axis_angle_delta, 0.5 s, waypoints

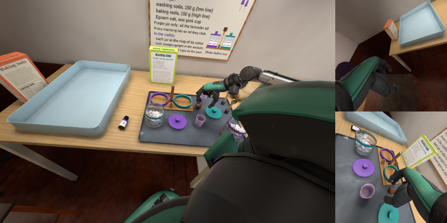R 288 -500 110, 0 0 -100, 98 17 0, 42, tips 15 19 125, 24 75 126, 6 75 125, -10 41 66, -21 39 59. L 407 386 298, -1 -1 -100, -97 26 1, 29, tips 15 -17 124, 15 -78 125, 6 -44 74, -10 -40 66, -22 -39 59. Base. Head -42 42. Camera 116 -56 494, 46 -50 -73, -66 -74 8

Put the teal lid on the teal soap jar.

right position: -4.3 -8.8 -1.4; rotation: 0.03 0.00 1.00 6.1; gripper: 4.2; thumb: 0.0 0.0 0.0; index: 0.0 0.0 0.0; middle: 0.0 0.0 0.0; ring: 0.0 0.0 0.0; little: 0.1 0.0 0.0
left position: 0.0 0.0 0.0; gripper: 2.9; thumb: 0.0 0.0 0.0; index: 0.0 0.0 0.0; middle: 0.0 0.0 0.0; ring: 0.0 0.0 0.0; little: 0.0 0.0 0.0
base: 0.0 0.0 0.0
